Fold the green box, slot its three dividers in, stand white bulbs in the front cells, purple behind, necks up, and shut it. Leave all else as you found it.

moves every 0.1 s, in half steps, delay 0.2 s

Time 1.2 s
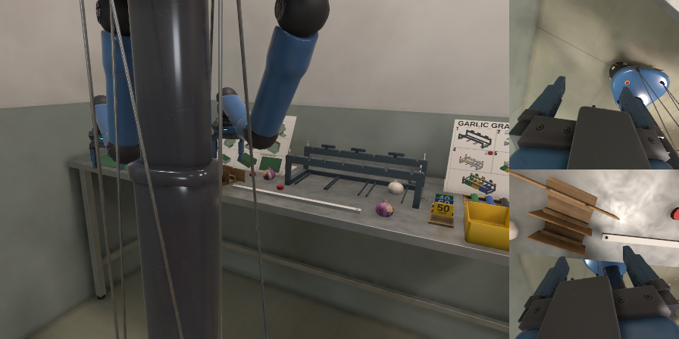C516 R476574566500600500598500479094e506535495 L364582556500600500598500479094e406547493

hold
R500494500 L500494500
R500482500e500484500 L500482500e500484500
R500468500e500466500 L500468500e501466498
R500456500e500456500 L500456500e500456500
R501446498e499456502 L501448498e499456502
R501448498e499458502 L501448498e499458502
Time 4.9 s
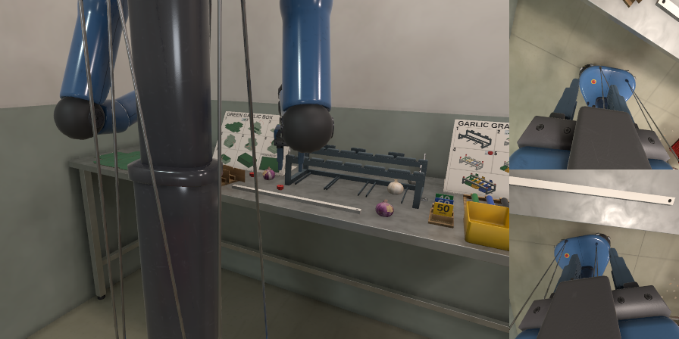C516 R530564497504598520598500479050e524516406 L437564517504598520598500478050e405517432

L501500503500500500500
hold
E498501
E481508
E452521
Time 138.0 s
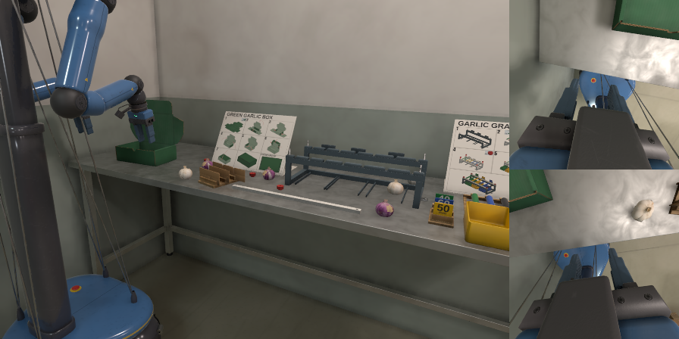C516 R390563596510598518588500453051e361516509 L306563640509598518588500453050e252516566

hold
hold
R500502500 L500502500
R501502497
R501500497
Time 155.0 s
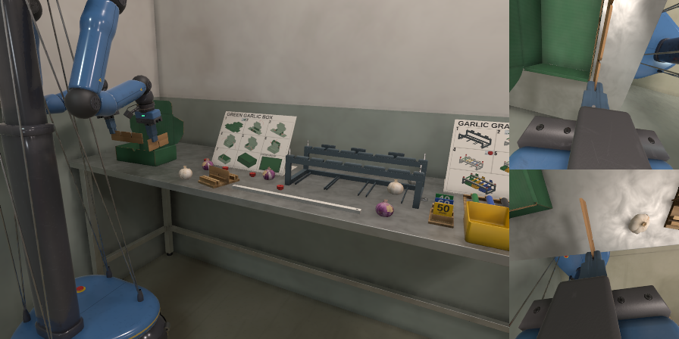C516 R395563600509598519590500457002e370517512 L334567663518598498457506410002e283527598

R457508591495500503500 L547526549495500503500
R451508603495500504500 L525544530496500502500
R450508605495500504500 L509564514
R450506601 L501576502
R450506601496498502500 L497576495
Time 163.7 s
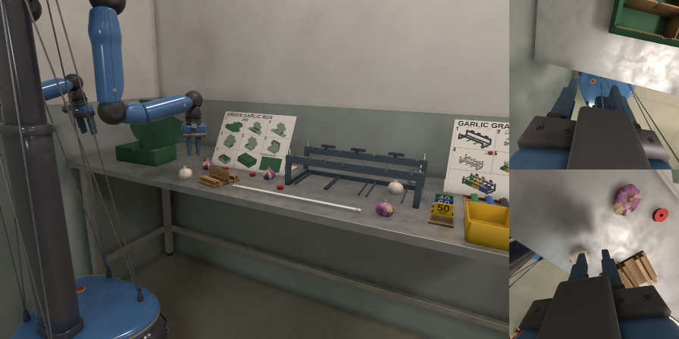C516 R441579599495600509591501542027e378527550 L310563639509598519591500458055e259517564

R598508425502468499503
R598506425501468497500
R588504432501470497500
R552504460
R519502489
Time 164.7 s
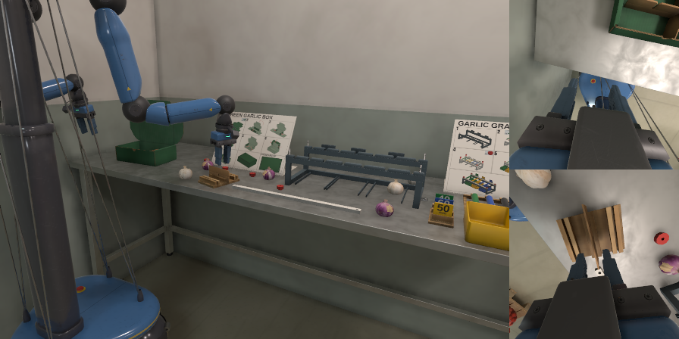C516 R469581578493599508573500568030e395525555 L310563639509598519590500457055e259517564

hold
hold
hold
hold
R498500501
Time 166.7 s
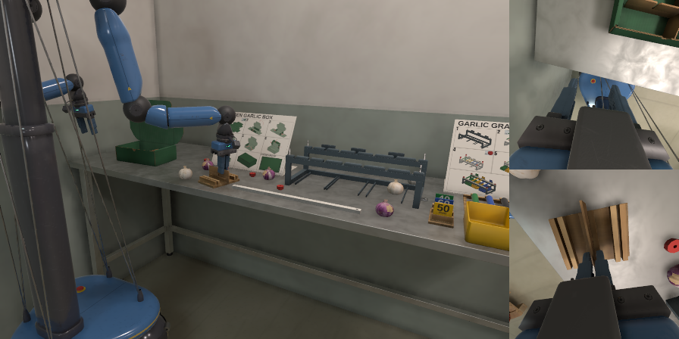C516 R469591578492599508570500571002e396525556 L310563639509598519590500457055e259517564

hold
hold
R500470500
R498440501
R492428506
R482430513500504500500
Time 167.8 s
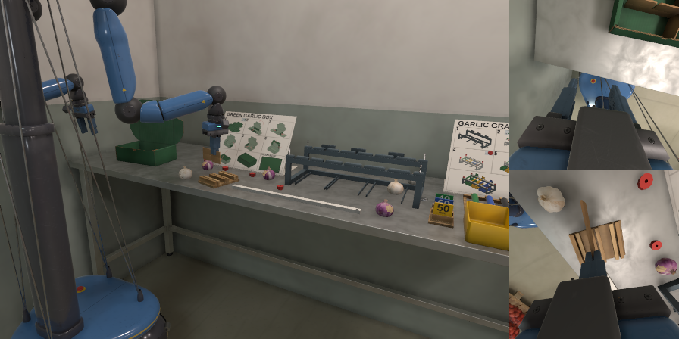C516 R453572589495600508581499559002e385527554 L310563639509598519590500457055e259517564

R395494569501532502500
R395494569503532501500
R394494572503530501500
R394492572501530502500
R396492571501532502500
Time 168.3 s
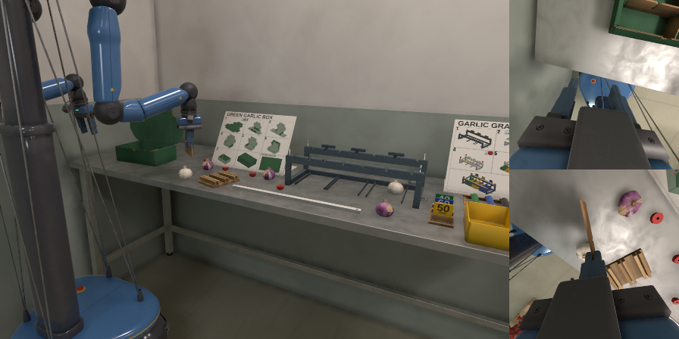C516 R427570606497600509593499536002e373526544 L310563639509598519590500457055e259517564

R394494570501532502500
R394494570503530501500
R394492572503530501500
R394492572501532502500
R395494573501532502500
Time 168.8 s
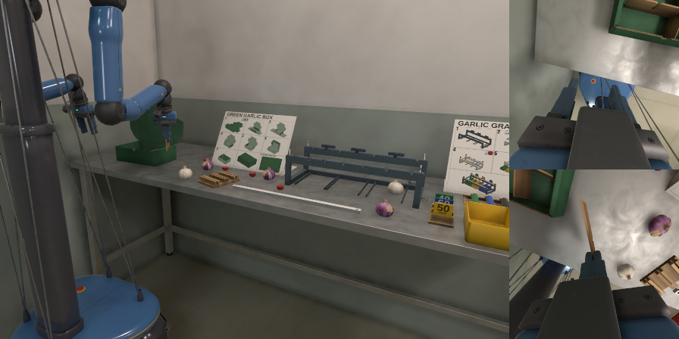C516 R398568625501600510600498507002e378526543 L310563639509598519590500457055e259517564

R395494573501530502500
R397496577501530502500
R401500582501532502500
R407504588501532502500
R414508589501530502500
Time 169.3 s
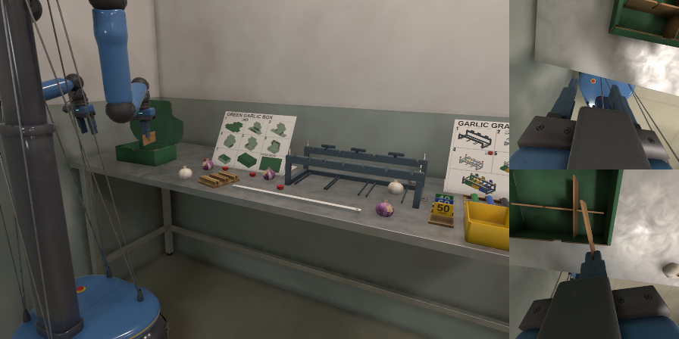C516 R370567645504599509597499478002e379526563 L310563639509598519590500457055e259517564

R428514578501526502500
R447522560503520501500
R470538534503510501500
R489552514501504502500
R497552504
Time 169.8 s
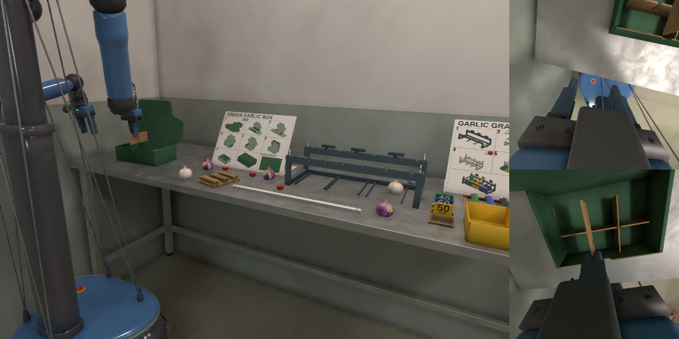C516 R353573663505599509591499458002e372522581 L310563640509598519590500457055e259517564

R501544502
R501540502
R501534502
R500518500
hold
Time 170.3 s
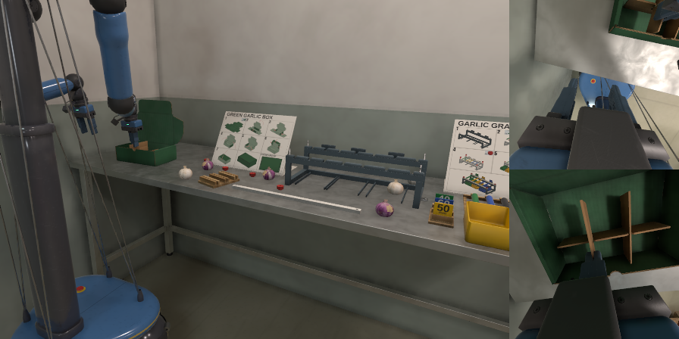C516 R353585663504600509591500458002e372521582 L310563639509598519590500457055e259517564

R499500498
hold
R500500500
hold
hold
R502502499
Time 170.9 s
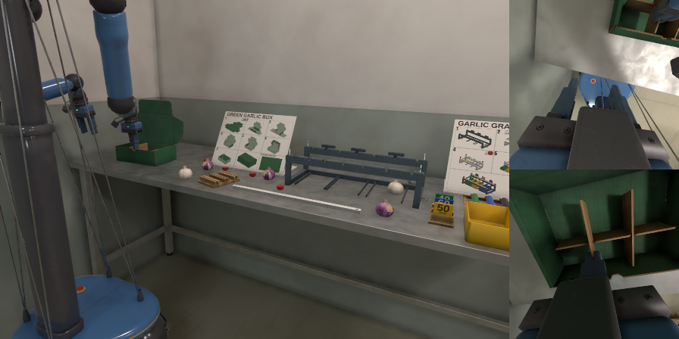C516 R353586663504599509591500458002e372521581 L310563639509598519590500457055e259517564

R502504499
R502508499
R502510499
R500510500
R500510500
R500510500
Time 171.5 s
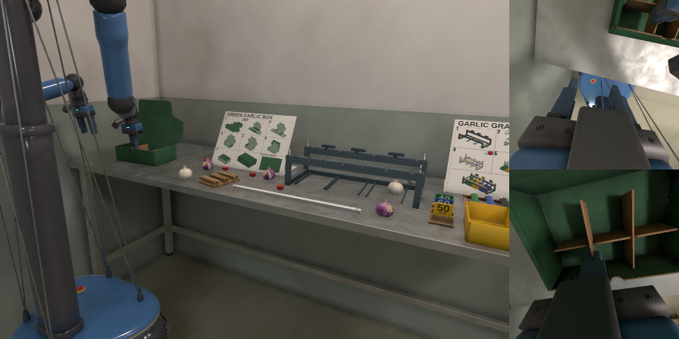C516 R353588663504599509591500458002e372521581 L310563639509598519590500457055e259517564

R500510500
R500510500
R500510500
R500510500
R500508500
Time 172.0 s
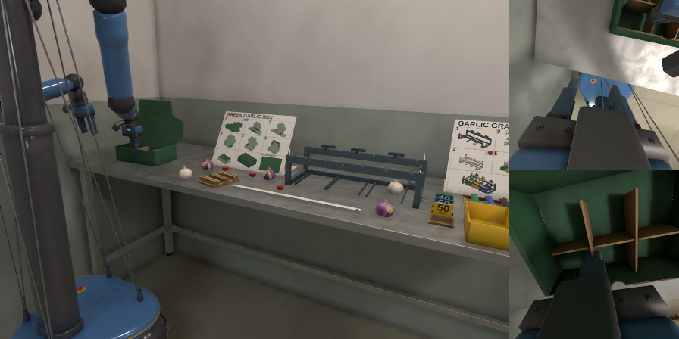C516 R353591663504599509591500458002e372521582 L310563639509598519590500457055e259517564

R500506500
R500504500
hold
hold
R499502498500500500516
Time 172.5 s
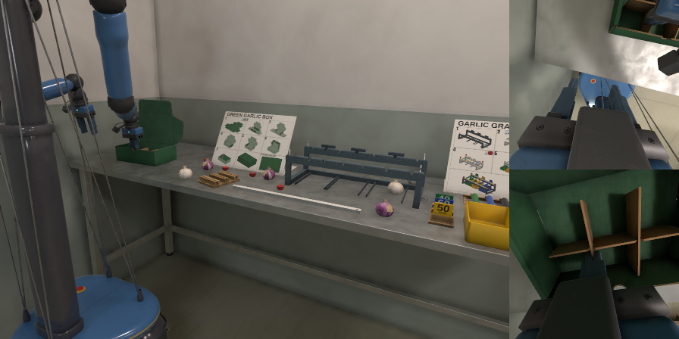C516 R353592663505599509591500458002e372521582 L310563639509598519590500457055e259517564

hold
hold
hold
R500500500
hold
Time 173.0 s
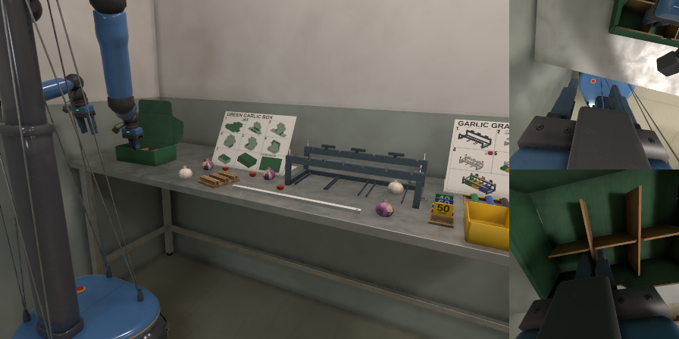C516 R353593663505599509591500457018e372521582 L310563639509598519590500457055e259517564

R500484500
R500454500
R503432496
R506422493
R516430477500500500505
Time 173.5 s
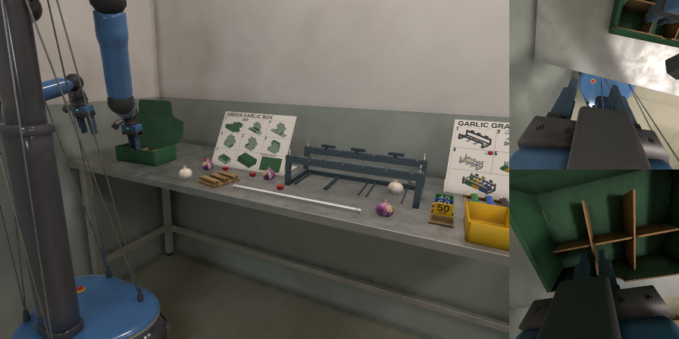C516 R353584663505599510591500458018e372522580 L310563640509598519590500457055e259517564

R531450452501500497500
R548470429503500496512
R563480409504500498500
R571484396504500498518
R571484392504500498500
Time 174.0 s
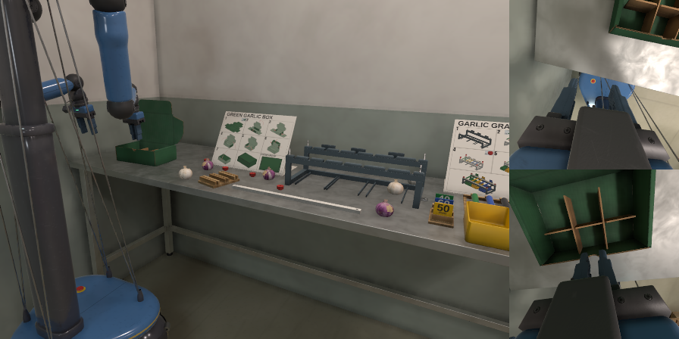C516 R363571648506599512591500458030e378526564 L310563640509598519590500457055e259517564

R569484393503500496507
R570484394503500496500
R571484396503500496507 L498500501
R570484394503502496500
R567484398505502497505
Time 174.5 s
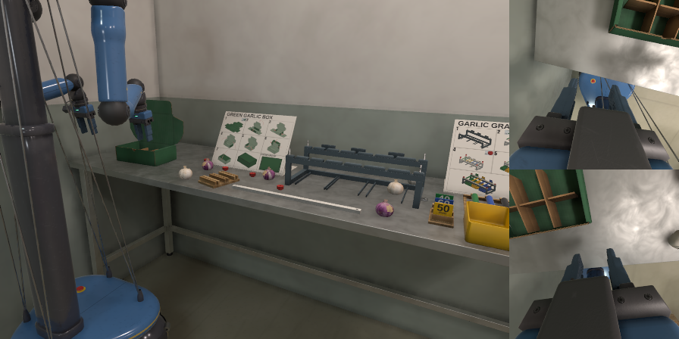C516 R382567619507598516591500458050e381525532 L310563639509598519590500457055e259517564

R565486403
R548490429503500496500
R520496468
R504500494499500498500
hold
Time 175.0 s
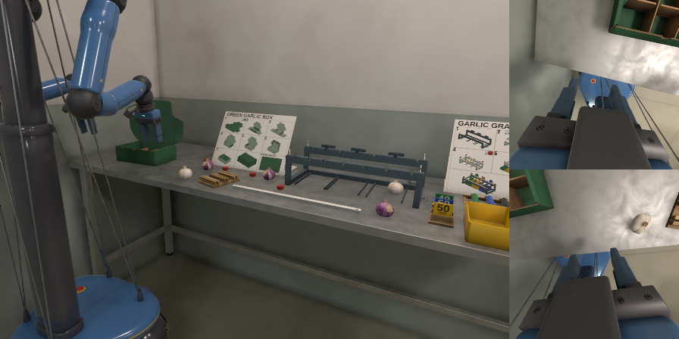C516 R395563599509598519591500458055e370516511 L309563639509598519590500457055e259517564

hold
R502500499
hold
B500497500
B500492499
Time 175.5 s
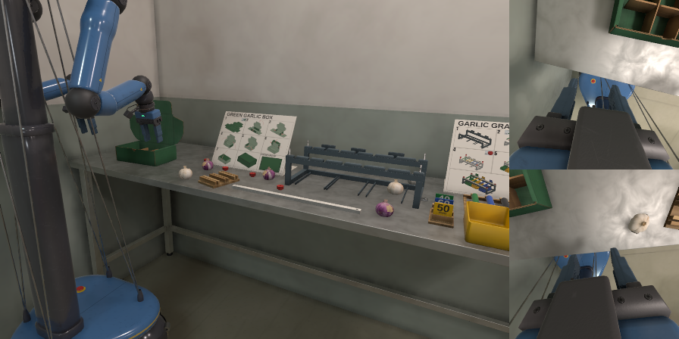C516 R396563599509598519591500458055e370517511 L310563640509598519590500457055e259517564

B501485498
B502479498
B502473498
B502468497
B502463496
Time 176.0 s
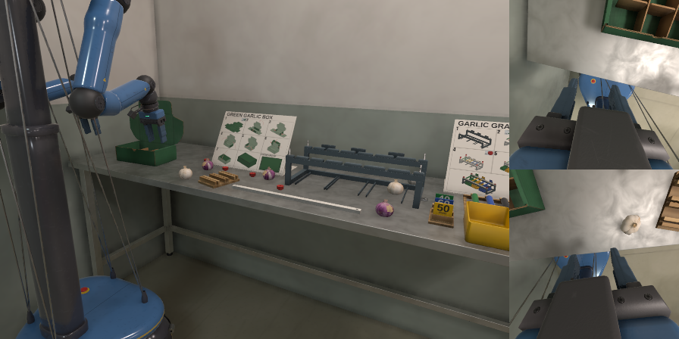C516 R406563595509598519590500457055e378517508 L320563636509598519590500457055e267517561

B502459496
B502455496
B503452496
B503449495
B503446495
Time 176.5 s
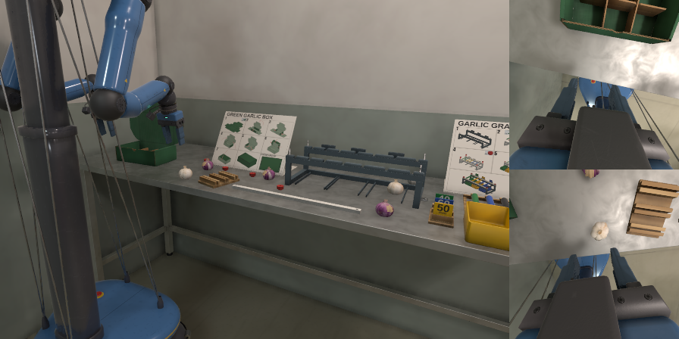C516 R426563585510598518590500456055e399517498 L341563628509598519589500455055e289517553

B503444495
B504442495
B503442494
B503442494
B503443494
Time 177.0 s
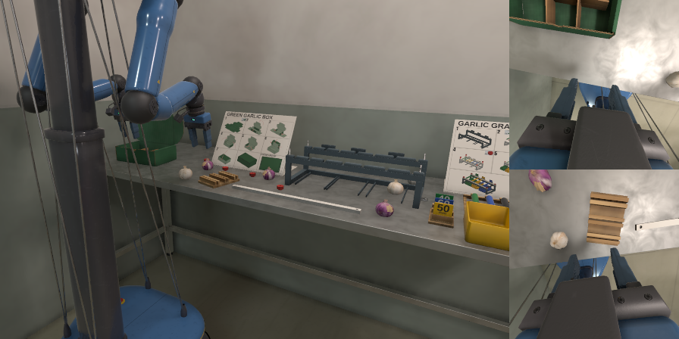C516 R456563571510598518589500454055e426517485 L372563615509598519589500453055e318517542

B504444495
B503446495
B503449495
B503452495
B503455496
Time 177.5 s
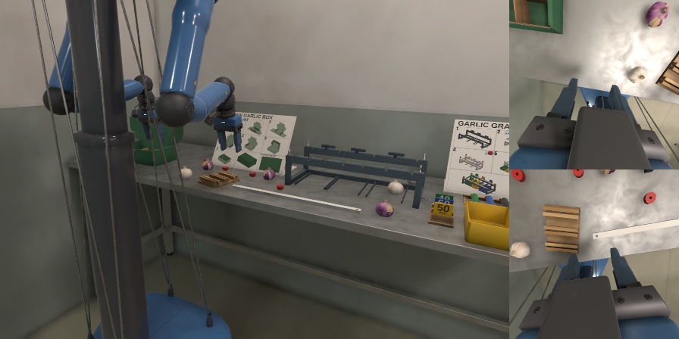C516 R485563557510598518588500452055e453517471 L401563603510598518588500452055e346517530

B502459496
B502464497
B502469497
B502474497
B501480498
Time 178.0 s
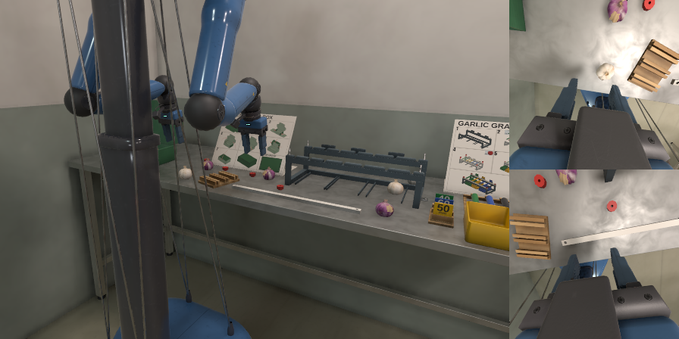C516 R506563546510598518587500451055e472516461 L424563593510598518587501450055e366517522

B501486499
B500492499
hold
hold
hold
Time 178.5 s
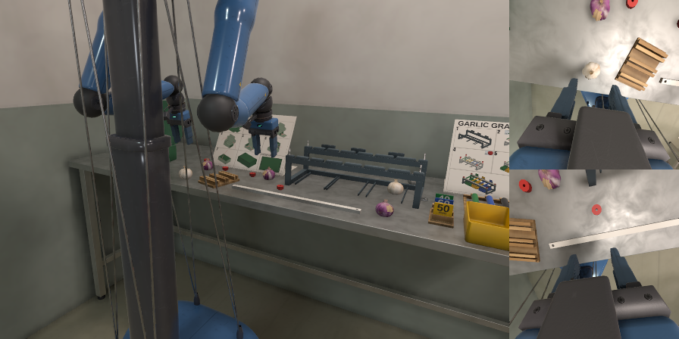C516 R511563543510598518587500450055e478516458 L429563590510598518587501450055e372517519

hold
hold
hold
R533496509498500501504 L547510501499512503503
R566492518498500501510 L592520503498522504504
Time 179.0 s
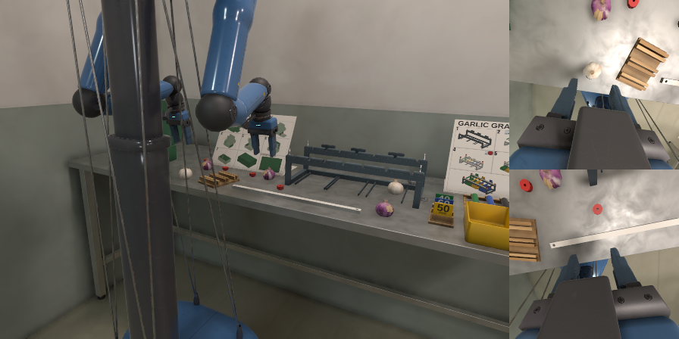C516 R511563543510598518587500450055e478517458 L429563591510598518586501449055e372517519

R593490525497500502500 L612524507496528505500
R611492529495500503514 L617526507494530506506
R621494518495500503500 L620526505494530506500
R622500499495500503500 L623524501494530506500
R615512471494500501500 L620522500496530505500
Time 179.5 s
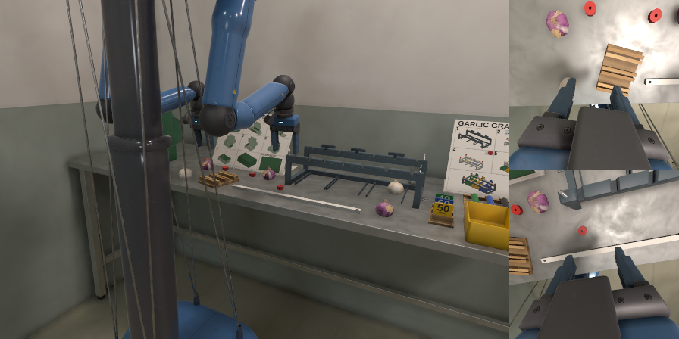C516 R536561549508599515587500450069e479525484 L457570592509599512571502430061e385525543

R605522446496500500500 L618522501495530503505
R595528432496500500500 L617524502495530503500
R589530426494500501500 L615524503496528505500
R588534424494500501500 L616524505496528505500
R590536423494500501500 L618524504495530503504
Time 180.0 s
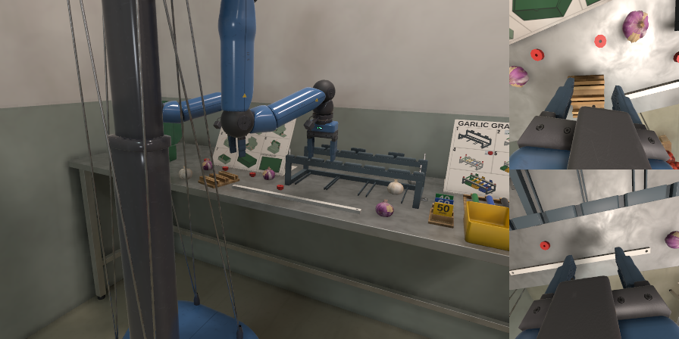C516 R565567535505599511587501451069e491527497 L490577592506600506549502413066e413525558

R590536423494500501500 L613522504495530503500
R590536423494500501500 L601520504498526504500
R589534421494500501500 L559510503498514501500
R587534422494500501500 L516502500
R579530429494500501500
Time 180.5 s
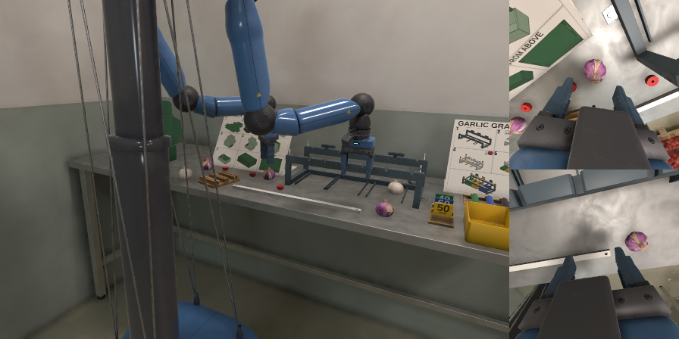C516 R590577514503600506587501451069e509525500 L517582593503600501527500404070e440515566

R568526438494500501500 L496500500
R541516463 L498500501500500500500
hold
hold
hold
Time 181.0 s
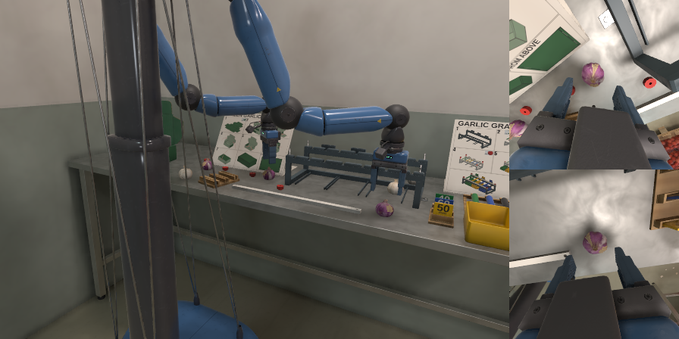C516 R605582500501600503587501451069e524521498 L517582593503600501527500404070e440515566

hold
R500500500
R500512500 L500512500
R503532501 L499532503
R504548502 L499546503500500500497
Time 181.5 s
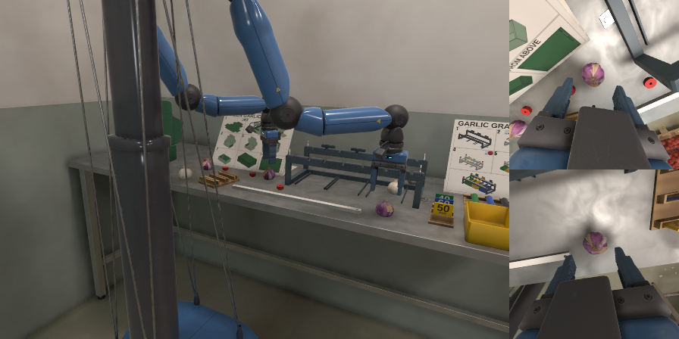C516 R605584501502600503587500451069e524521498 L517584593503600501527500404070e440515566

R504552502 L499552503
R501546502500500500497 L499548503
R500536500 L498538501
R499524498 L498524501499500498497
hold
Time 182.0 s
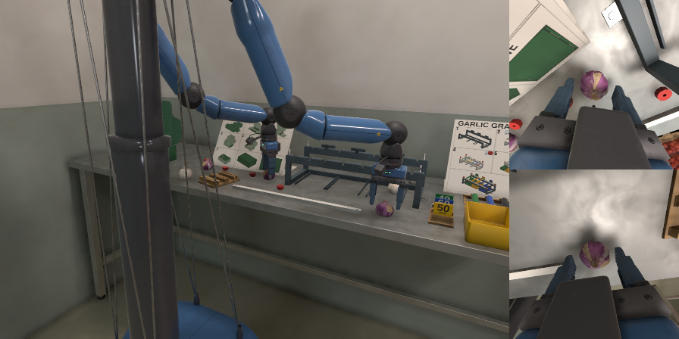C516 R606596501501600503587500451069e527520498 L517596594503600501527500404067e443513567

L500500500
R498498501500500500497 L499498498500500500497
R498500501
R500500500500500500497 L500500500500500500497
hold
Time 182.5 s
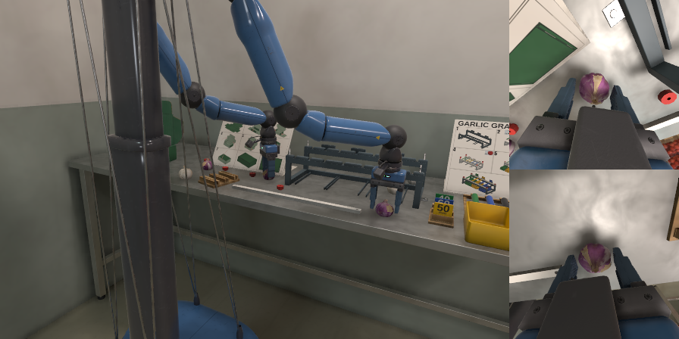C516 R605597501501600503587500451063e527520498 L516597594503600500527499404061e443513568

R500500500500500500497 L500500500500500500497
hold
R500498500500500500497 L500498500500500500497
hold
R500498500500500500497 L500500500500500500497
